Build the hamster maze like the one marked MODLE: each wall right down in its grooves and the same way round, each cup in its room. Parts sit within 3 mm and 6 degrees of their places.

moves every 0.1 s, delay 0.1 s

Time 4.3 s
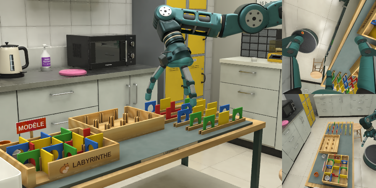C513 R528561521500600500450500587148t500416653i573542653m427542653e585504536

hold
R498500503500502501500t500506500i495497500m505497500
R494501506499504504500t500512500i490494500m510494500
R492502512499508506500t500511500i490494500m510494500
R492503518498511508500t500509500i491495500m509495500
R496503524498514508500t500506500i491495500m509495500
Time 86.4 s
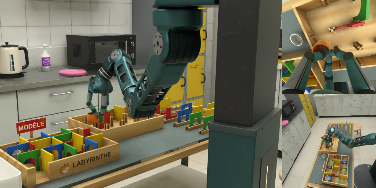C513 R459600606493600498600507495000t500491652i507504651m493504652e501577552

R500523500i487488490m515485488
R500522500i487488490m515485488
R500517500i487488490m515485488
R500510500i487488490m515485488
R500505500t499519489i487488490m515485488
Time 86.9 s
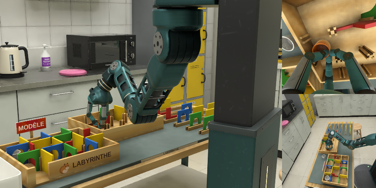C513 R459611606493600498600506495000t500491652i507504651m493504652e502580550

Ri487488490m515485488
Ri487488490m515485488
Rt499519489i487488490m515484488
Rt500514492i490491493m512489492
Rt500505498i497497498m504496498
R500501500t500499500i501500500m499500500
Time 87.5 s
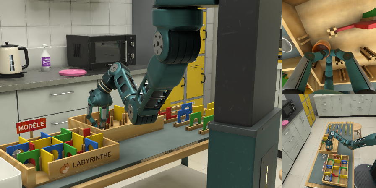C513 R459612606493600498600507495001t500491653i507504652m492504652e503580549

Rt500499500i501501500
Rt500499499i501501499m499501499
Rt500498499i502501499m498501499
R500500500t500494499i505503500m495503500
Rt500488499i512507501m489506500
R500499500t500487500i512507501m488507501
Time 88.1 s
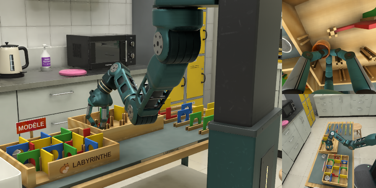C513 R459612606493600498600507495011t500485652i511507651m488507652e503580549

Rt500492501
R500498500i504502501
R500489500m499501500
R499478500
R499466500
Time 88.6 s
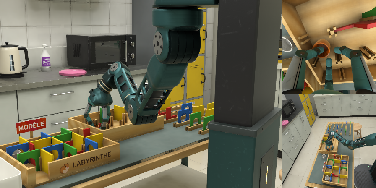C513 R459609606493600498600507495034t500475653i522513653m478513652e502579551

R497458500501500501500
R484460502505498503500
R469469504510495505500
R458483505513493507500
R454495505515493508500
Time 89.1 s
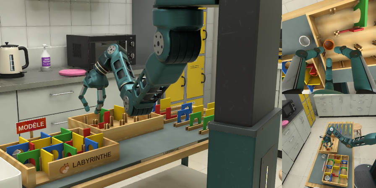C513 R450590608488599508599512501034t500475653i522513653m478513652e496573553

R453500505515493508500
R453501506516492509500
R453501506516492509500
R454501506516493509500
R456501506515493509500
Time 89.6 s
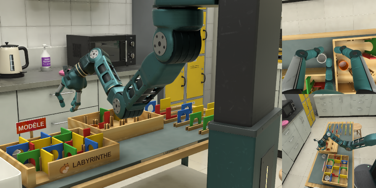C513 R426590611472591530596524518034t500475653i522513653m478513652e490575549

R461501505515491506500
R476500503517478496500
R492500501520464484500
R500500501521457478500
R501500501521455477500
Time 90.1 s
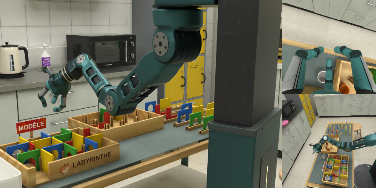C513 R410590613460581544578505562034t500475653i522513653m478513652e482567551

R500499500521455477500
R499499499522456476500
R499499499522456476500
R500499500522456476500
R500499500522456476500
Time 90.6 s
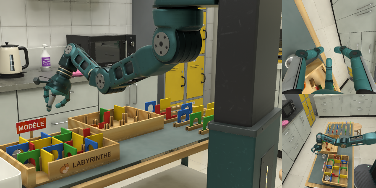C513 R410590614460581543510457590034t500475653i522513653m478513652e475553555

R500500500522456477500
R499500499522456476500
R499499499522456476500
R499499500522457476500
R500500500522456476500
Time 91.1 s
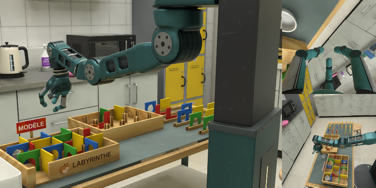C513 R410590613459581542428443539034t500475653i522513653m478513652e467547550

R500500500523456477500
R501500498521459478500
R505503492512473481500
R508504485502488484500
R510505481497495485500
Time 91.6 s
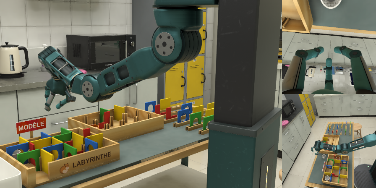C513 R411590612461582542410477462034t500475653i522513653m478513652e466559541

R510505479495496486500
R511506479495496485500
R511507478495496485500
R511508479496496485500
R511511480496496486500
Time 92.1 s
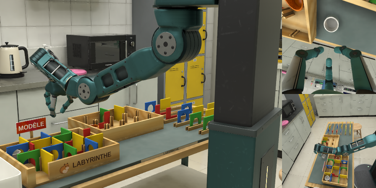C513 R417593601482593533411499455034t500475653i522513653m478513652e463559537

R508521483496497488500
R506529489497498492500
R503528495499499496500
R501521498
R500511499
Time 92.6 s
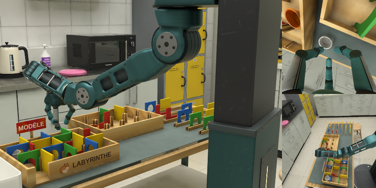C513 R422606593498596527414513450034t500475653i522513653m478513652e462563533

R500503500
hold
hold
hold
R500506500t500504499i497498500m502499500
R501511500499500500500t500506499i495497500m504498500
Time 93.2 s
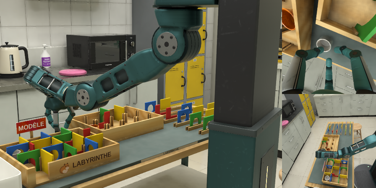C513 R422608593498596527414512450034t500475653i522513653m478513652e463563533

R501513500t500506500
R500511501t500505500i495497500m504498500
R500509500t500505500i495497500m504498500
R500506500t500505500i495497500m504498500
Rt500505500i495497500m504497500
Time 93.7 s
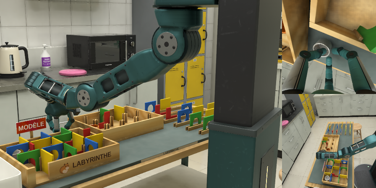C513 R422614593498596526414512450018t500484652i515508653m484509652e463564533

Rt500505500i495497500m504497500
Rt500505500i495497500m504497500
R500500500t500505500i495497500m505497500
Rt500500499i499499499m505497500
Rm505497500
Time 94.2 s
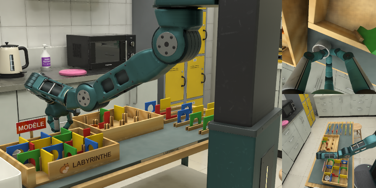C513 R422614593498596526414512450005t500489653i509505654m490506653e463564533

Rt500505498i494496497m504498498
Rt500512495i486492492m509495493
Rt500517492i481488488m515491489
hold
Rt500516491i483489488m513492491
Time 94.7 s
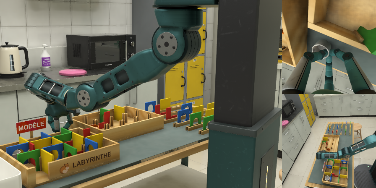C513 R422614593498596526414512450000t500490653i507504652m493504651e463564533

R500498500i483489488m513492491
R500490500t500517491i482488488m513492491
R500479500i482488488m514491491
R501467501501501500500i482488487m514491490
R504461504501501501500i482487487m514491490
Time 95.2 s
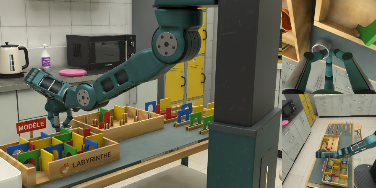C513 R422608593498596527414512450000t500490653i507504652m494504651e463563533

R515466514503504504500t500518490i481487486m515490489
R528477524506507506500i482487486m515490489
R539489528506509506500i482486486m514490489
R543497529505510505500i482486486m514490489
R545500528504510504500i482486486m514490490
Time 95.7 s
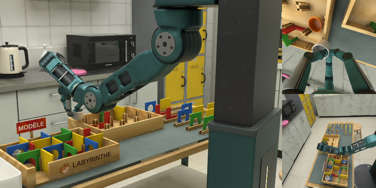C513 R437595605493593535407507463000t500490653i507504652m494504651e471568539

R546500527504510502500i482486486m514490490
R546500525503510501500i482486486m514490490
R546500524501509501500i482486486m514490490
R548500523500509501500i482485486m514490490
R548500521500509500500i483485486m513490490
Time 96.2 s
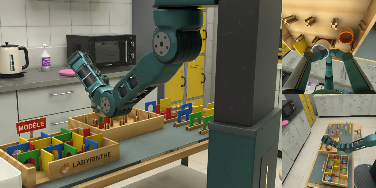C513 R462595619497592540402505480000t500490653i507504652m494504651e483572546

R548500520499510499500i483485486m513490490
R548500519498510499500i483485486m513489490
R549501518496510499500i483485486m513489490
R550502517495509499500i483484486m513489490
R547503513494509499500t501518489i483484486m513489490
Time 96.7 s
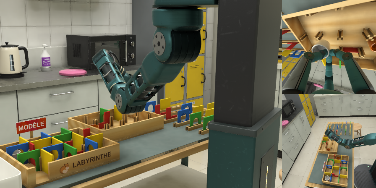C513 R489596629504594534400506497000t500490653i507504652m494504651e495570555

R541502510493508499500t501518489i483484486m513489490
R532502506493506499500t501518489i483484486m513489490
R523502503494505499500t501518489i483484486m512489490
R512501501t501518489i484484486m512489490
Rt501518489i484484486m512489490
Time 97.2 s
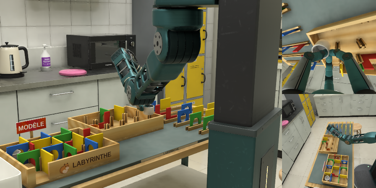C513 R504597632508597523400507507000t500491652i507504652m494504651e501566561

R500499500500500499500t501518489i484484486m512489491
Rt501518489i484484486m512489491
Rt501519489i484484486m512489491
R499501499t501519489i484483486m511489491
R499506500497500500500t501519489i484483486m511489491
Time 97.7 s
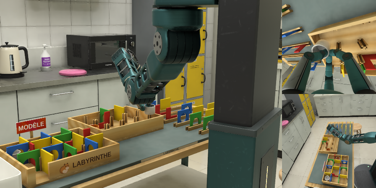C513 R505597632509597523401508507000t500491652i507504652m494504651e501566561

R499512500494500499500t501519489i484483486m511489491
R500517500t501519489i484483486m511489491
R500522500t501519489i484483486m511489491
R500524499t501519489i484483487m511489492
R500522499t501519489i484483487m510489492
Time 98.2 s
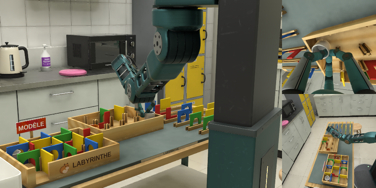C513 R504606632510598518401509507000t500491652i507504652m494504651e501565562

R500516500t501519489i484483486m510489492
R500510500t501519489i484483486m510489492
R500505500t501519489i484483486m510489492
Rt501519489i485483486m510489492
Rt501519489i485482486m510489492
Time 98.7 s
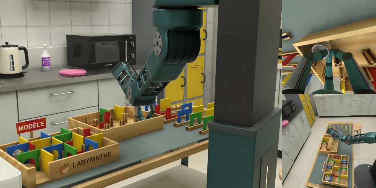C513 R504612632510598518401509507000t500491652i507504652m494504651e502567561

Rt501519489i485482487m510489493
R500500500t501515492i488487490m507492494
R500501500t500505497i496495497m503497498
Rt500499500i501500500m499500500
Rt500499500
Rt500499500i501501500m498501500
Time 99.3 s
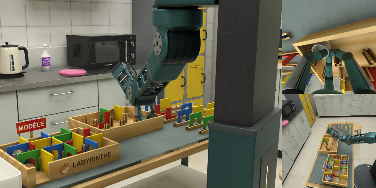C513 R504612632510598518401509507004t500488653i508505653m492505651e502567561

R500500500t500498500i502501500m498501500
Rt500495499i507504499m494503500
Rt500489499i512507499m489507500
Rt500488500i512507500m488507501
Rt500492500
R500498500
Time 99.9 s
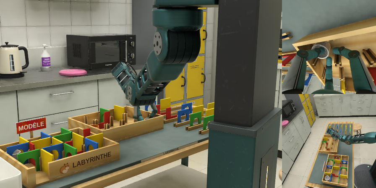C513 R504612632510598518401509507031t500475652i520512652m480512652e502567561

R500489500
R502479500
R509470504502503502500
R518466510505506503500
R530474516508509504500
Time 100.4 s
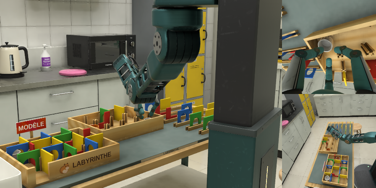C513 R507602633509598520401507510034t500475652i522513652m478512652e502565562

R539485520510512505500
R543491522512514506500
R543492522513514506500
R542493521512514505500
R541493521512514505500
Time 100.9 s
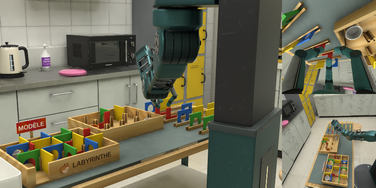C513 R528595645506592538406493532034t500475652i522513652m478512652e514562566

R542492522513514506500
R542492522512513506500
R540493521511513505500
R535494518511514506500
R521496511509525515500
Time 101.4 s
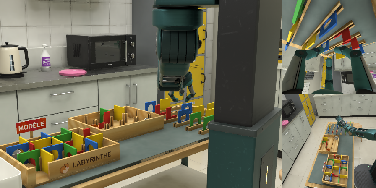C513 R551591658509582556420472553034t500475652i522513652m478512652e529555571

R507498504507537525500
R500499501505544531500
R500500499505545532500
R501499499505545532500
R500500499505544532500
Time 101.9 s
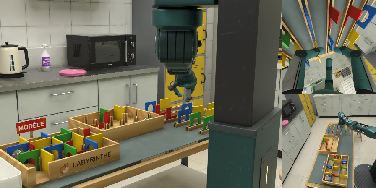C513 R553590659510581558500442581034t500475652i522513652m478512652e537540575

R500499500505544532500
R500500500506544532500
R500500500506544532500
R500500499506544532500
R500500499506544532500
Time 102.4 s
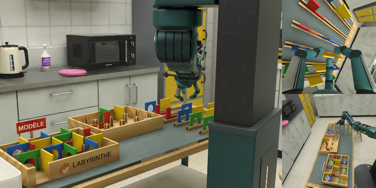C513 R553590659510581558585462538034t500475652i522513652m478512652e545550570

R500501499506544532500
R499500500506544532500
R502500498505542530500
R514500491501531519500
R527500484496519508500
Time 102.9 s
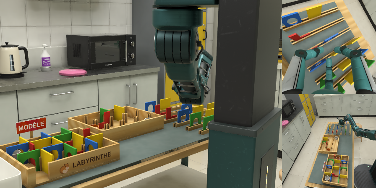C513 R554590658510582557595510469034t500475652i522513652m478512652e546566562

R536500480492514503500
R540500478491514502500
R541499478491514501500
R540500478490514501500
R540500478490514501500
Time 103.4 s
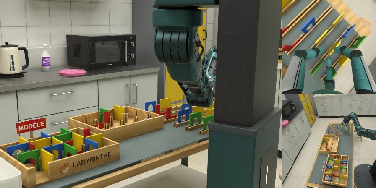C513 R574590647519589540582508443034t500475652i522513652m478512652e552567558

R540501479491514501500
R534509482492512501500
R527517485494509501500
R516519491497506500500
R507518496498503500500
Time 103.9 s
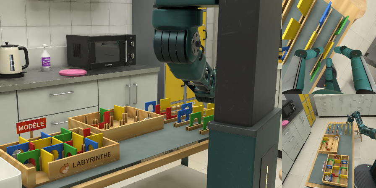C513 R593595637524595523568501426034t500475652i522513652m478512652e560563557

R502511499
hold
hold
hold
R499505500501500500500t500504500i496498500m504498500
R499511501
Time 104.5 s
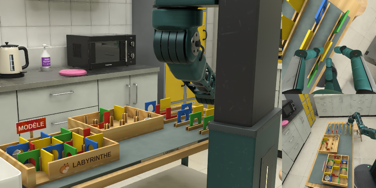C513 R593599636524595521566500425034t500475652i522513652m478512652e560565556

R499513500t500504500i496498500m504498500
R499511500t500504500i496498500m504498500
R500509500t500504500i496498500m504498500
R500506500t500504500i496498500m504498500
Rt500504500i496497500m504497500
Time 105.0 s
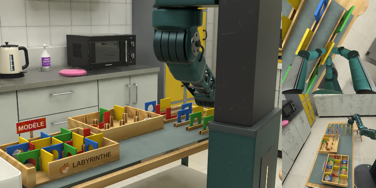C513 R593605637524595522566500425020t500482652i516509652m484509652e560567555

Rt500504500i496497500m504497500
Rt500504500i496497500m504497500
R500500500t500504500i495497500m505497500
Rt500499500i495497500m505497500
Rt500499500i495497500m500500499
